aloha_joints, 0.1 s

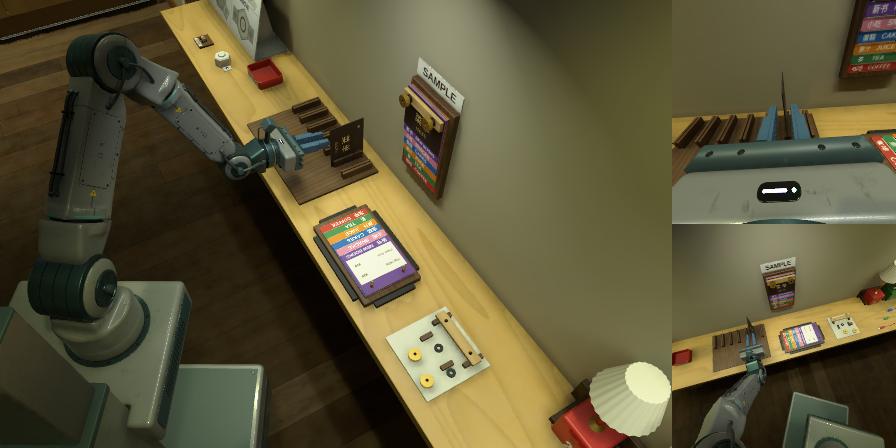R joints 8 47 -27 120 34 -56 7, 533 -406 105, 48 -86 -17, -87 -49 1, 18. Torso joints 471. Base. Camera -407 -466 984, 61 2 -79, 1 -100 -1
[0.131, 0.816, -0.478, 2.099, 0.588, -0.978, 0.124, 0.17, 0.471, 0.000, 0.000, 0.000]

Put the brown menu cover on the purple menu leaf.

[0.162, 0.847, -0.484, 2.032, 0.570, -0.937, 0.113, 0.17, 0.471, 0.000, 0.000, 0.000]
